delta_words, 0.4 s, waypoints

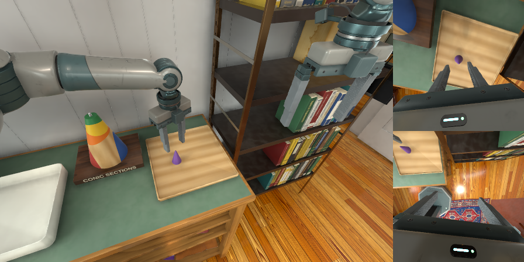R 280 268 343, 1 100 0, 99 -1 14, 128. L -78 471 451, 0 100 0, 73 0 68, 56. Base. Camera 577, 0 67 74, 100 0 0

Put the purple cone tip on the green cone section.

R right 0 tipaway 0 L right 2 down 17 ccw 1 B500500500
